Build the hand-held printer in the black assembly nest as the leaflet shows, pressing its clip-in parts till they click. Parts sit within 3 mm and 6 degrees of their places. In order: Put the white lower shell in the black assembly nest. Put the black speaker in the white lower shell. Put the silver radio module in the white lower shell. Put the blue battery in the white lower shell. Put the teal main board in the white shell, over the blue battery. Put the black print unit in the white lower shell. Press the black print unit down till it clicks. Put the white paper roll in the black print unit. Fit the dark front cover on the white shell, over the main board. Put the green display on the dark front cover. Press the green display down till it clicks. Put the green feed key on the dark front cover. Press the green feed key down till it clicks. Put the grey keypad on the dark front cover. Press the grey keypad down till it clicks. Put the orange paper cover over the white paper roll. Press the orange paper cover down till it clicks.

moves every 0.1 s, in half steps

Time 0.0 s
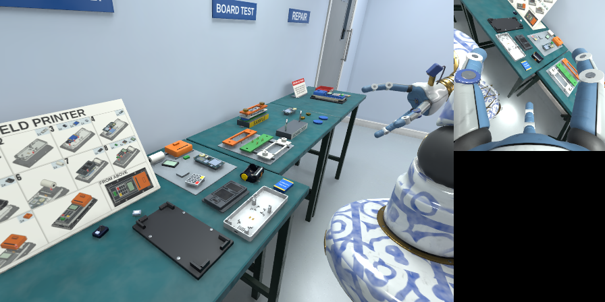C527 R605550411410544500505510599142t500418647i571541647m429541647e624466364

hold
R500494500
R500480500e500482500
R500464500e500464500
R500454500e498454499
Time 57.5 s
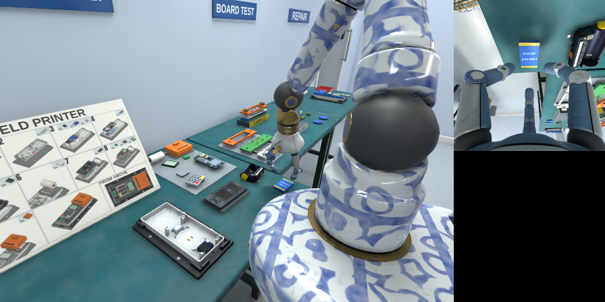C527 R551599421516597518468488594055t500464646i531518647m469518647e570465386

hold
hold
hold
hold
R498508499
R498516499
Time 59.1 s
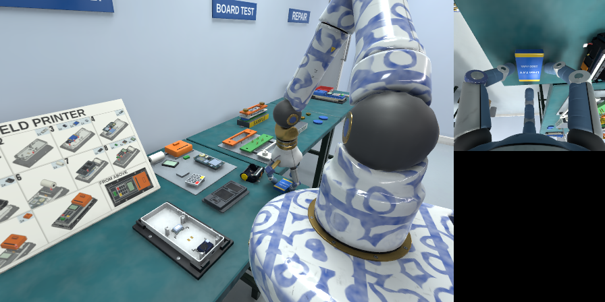C527 R552611422516597518468488594055t500464646i531518647m469518647e571475397

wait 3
Rt500505500i495497500m505497500
Rt500510500i491495500m509495500
Rt500502500i496498499m504497499
Rt500505498i493496497m507496497
Ri493495497m506497497
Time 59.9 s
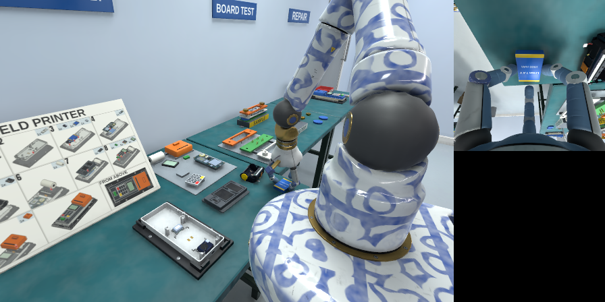C527 R552611422516597518468488594043t500469646i526516646m476514646e571475397

Rt500507498i493494498m506496498
Rm504498499
Ri495493498
hold
hold
R500490500
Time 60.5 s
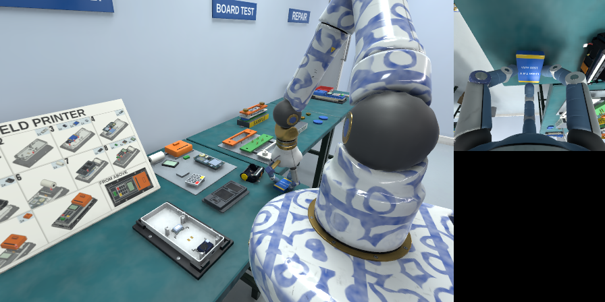C527 R552611422516597518468488594037t500470646i524516646m482510644e571475397

R498476499500498500500
R489458495500494500500
R473446486498486499500i495492497
R439454473494470500500
R407470461491452502500e474484483
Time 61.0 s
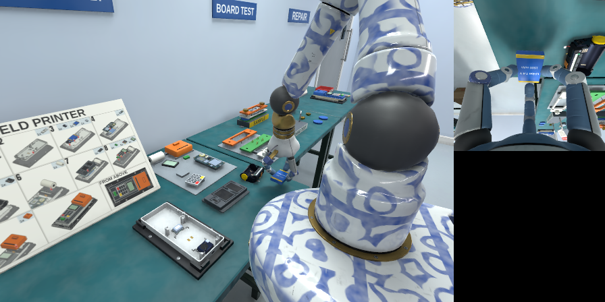C527 R548602420515597519461489591037t500470646i524516646m482510644e567466389

R385486448489440501500i496492498e468498502
R377494442491434502500e460506510
R379498434493430502500
R383498425493430504500
R391496419495430505500
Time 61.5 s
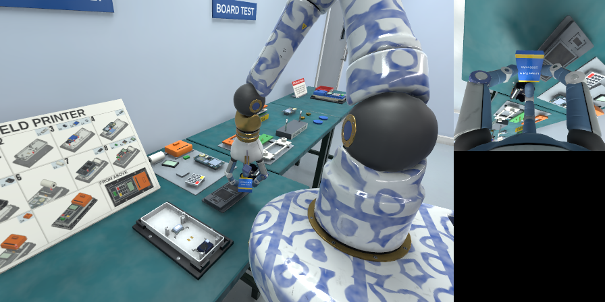C527 R514599403502599516413494550037t500470646i525515646m482510644e555467390

R399496415497430505500
R407496407498430506500e447510504
R414496398500430506500e444512501
R423498394502430507500e437512495
R429502396504434507500e434516493
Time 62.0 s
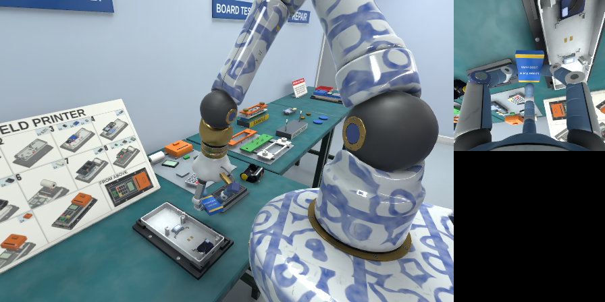C527 R490598377488599513401490487037t500470646i525515646m482510644e540469390

R444516415505446505500e434528501
R460530433503460503500e435540511
R477532463501478502500i496491497e455538515
R492526485
R501514498499498502500
